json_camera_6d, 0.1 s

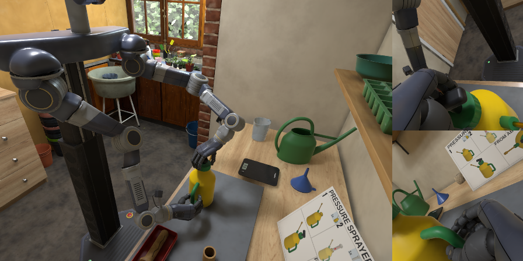R -5 290 936, 40 -26 88, 91 26 -34, 19, tips 15 30 125, 21 64 125, 4 63 125, -13 64 121, -28 66 109. L 35 148 958, -5 86 51, 97 -9 24, 56, tips 13 -11 124, 21 -83 125, 4 -82 125, -13 -75 122, -28 -78 109. Base. Camera 855, 5 -86 -51
{"right": {"position": [-0.005, 0.290, 0.936], "rotation": [0.140, -0.930, -0.339, 0.906, 0.258, -0.335], "gripper": 0.019, "thumb": [0.015, 0.030, 0.125], "index": [0.021, 0.064, 0.125], "middle": [0.004, 0.063, 0.125], "ring": [-0.013, 0.064, 0.121], "little": [-0.028, 0.066, 0.109]}, "left": {"position": [0.035, 0.148, 0.958], "rotation": [-0.253, -0.500, 0.828, 0.966, -0.090, 0.241], "gripper": 0.056, "thumb": [0.013, -0.011, 0.124], "index": [0.021, -0.083, 0.125], "middle": [0.004, -0.082, 0.125], "ring": [-0.013, -0.075, 0.122], "little": [-0.028, -0.078, 0.109]}, "base": [0.000, 0.000, 0.000]}

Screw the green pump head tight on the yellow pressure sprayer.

{"right": {"position": [-0.004, 0.290, 0.936], "rotation": [0.140, -0.930, -0.339, 0.906, 0.258, -0.335], "gripper": 0.018, "thumb": [0.016, 0.030, 0.125], "index": [0.021, 0.064, 0.125], "middle": [0.004, 0.063, 0.125], "ring": [-0.013, 0.064, 0.121], "little": [-0.028, 0.066, 0.109]}, "left": {"position": [0.034, 0.149, 0.960], "rotation": [0.213, -0.487, 0.847, 0.976, 0.145, -0.162], "gripper": 0.042, "thumb": [0.014, -0.021, 0.124], "index": [0.021, -0.076, 0.125], "middle": [0.005, -0.078, 0.125], "ring": [-0.013, -0.075, 0.122], "little": [-0.028, -0.078, 0.109]}, "base": [0.000, 0.000, 0.000]}
